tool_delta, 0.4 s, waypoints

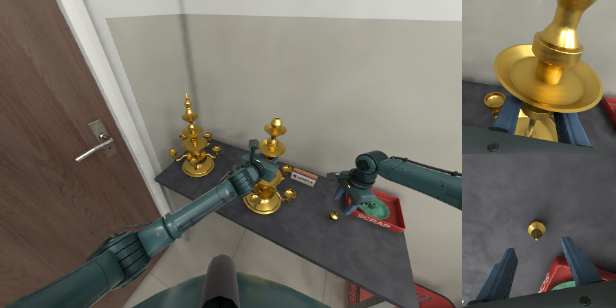R 409 557 367, 0 100 0, -9 0 100, 56. L 138 417 467, 54 29 79, 83 0 -56, 36. Base. Camera 662, 0 65 76, 100 0 0

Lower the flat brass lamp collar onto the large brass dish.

R500500499500500500500 L444500516500501500490 B500500500
